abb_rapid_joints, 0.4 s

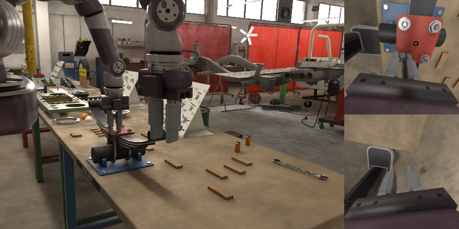R joints 22 8 32 114 1 26 136, 343 -303 270, 1 1 -100, 35 -94 0, 28. L joints 4 32 40 86 0 22 -100, 438 217 148, -1 0 -100, 99 -11 -1, 18. Torso joints 859. Base. Camera 60 -788 425, 51 83 -20, 85 -52 2
T_ROB_R: MoveAbsJ [22.4,7.5,31.9,113.7,1.3,26.4,135.9], vmax, fine, tool0;
T_ROB_R: g_MoveTo 28.2;
T_ROB_L: MoveAbsJ [4.3,32.2,40.2,86.0,-0.4,21.8,-100.1], vmax, fine, tool0;
T_ROB_L: g_MoveTo 17.9;
Set_torso [858.6];
Set_base [0.0,0.0,0.0];

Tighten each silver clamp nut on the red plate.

T_ROB_R: MoveAbsJ [22.4,7.5,32.0,113.8,1.3,26.4,135.8], vmax, fine, tool0;
T_ROB_L: MoveAbsJ [4.3,32.3,40.1,85.9,-0.5,22.0,-100.5], vmax, fine, tool0;
T_ROB_L: g_MoveTo 27.9;
Set_base [-0.1,0.0,0.0];
